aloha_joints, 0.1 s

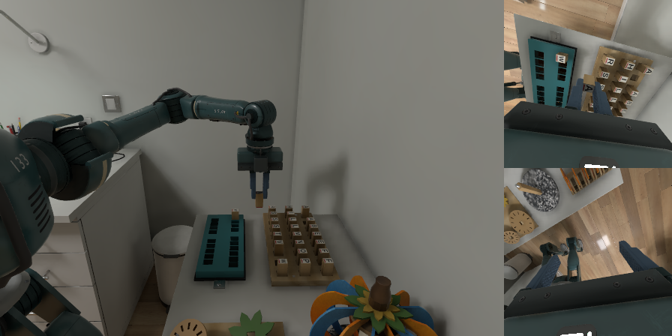R joints 163 57 -135 95 -55 108 -152, 373 -361 290, 0 0 -100, 0 -100 0, 110. L joints 127 70 -121 99 -78 91 -49, 435 402 95, 1 -1 -100, 96 26 1, 19. Torso joints 264. Base. Camera 564 -266 432, -20 91 -36, 97 22 1
[2.211, 1.227, -2.114, 1.727, -1.360, 1.589, -0.856, 0.17, 2.842, 0.989, -2.361, 1.651, -0.952, 1.885, -2.646, 1.00, 0.264, 0.000, 0.000, 0.000]

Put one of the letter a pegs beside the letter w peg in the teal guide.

[2.242, 1.339, -2.099, 1.905, -1.388, 1.634, -0.769, 0.09, 2.842, 0.989, -2.361, 1.651, -0.952, 1.885, -2.646, 1.00, 0.264, 0.000, 0.000, 0.000]
